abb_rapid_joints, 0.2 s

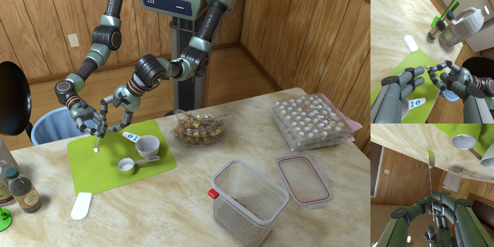R joints 38 -6 46 79 -63 158, 689 38 190, 37 92 -14, -89 31 -33, 0, tips 0 -7 145, 12 6 146, -12 6 146. L joints 40 -5 82 25 -93 97, 679 83 256, 41 -50 -76, -17 -86 47, 30, tips 0 24 146, 12 -23 147, -12 -23 147. Torso joints 730. Camera 1221 633 974, -63 -32 -71, -45 89 0
T_ROB_R: MoveAbsJ [37.9,-6.2,46.2,79.1,-63.2,157.7], vmax, fine, tool0;
T_ROB_R: g_MoveTo 0.0;
T_ROB_R: Set_thumb [0.0,-7.0,144.5];
T_ROB_R: Set_index [11.5,5.9,146.1];
T_ROB_R: Set_middle [-11.5,6.4,145.9];
T_ROB_L: MoveAbsJ [39.8,-5.4,82.5,24.8,-92.9,96.7], vmax, fine, tool0;
T_ROB_L: g_MoveTo 29.8;
T_ROB_L: Set_thumb [0.0,23.9,145.7];
T_ROB_L: Set_index [11.5,-23.0,146.6];
T_ROB_L: Set_middle [-11.5,-23.0,146.8];
Set_torso [729.6];

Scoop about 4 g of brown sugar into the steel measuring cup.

T_ROB_R: MoveAbsJ [40.0,-7.2,44.5,73.9,-59.7,156.9], vmax, fine, tool0;
T_ROB_R: Set_thumb [0.0,7.0,136.8];
T_ROB_R: Set_index [11.5,-7.0,140.2];
T_ROB_R: Set_middle [-11.5,-4.3,141.2];
T_ROB_L: MoveAbsJ [47.6,-8.5,71.7,16.2,-97.0,109.2], vmax, fine, tool0;
T_ROB_L: g_MoveTo 30.0;
T_ROB_L: Set_thumb [0.0,24.4,145.6];
T_ROB_L: Set_index [11.5,-23.1,146.5];
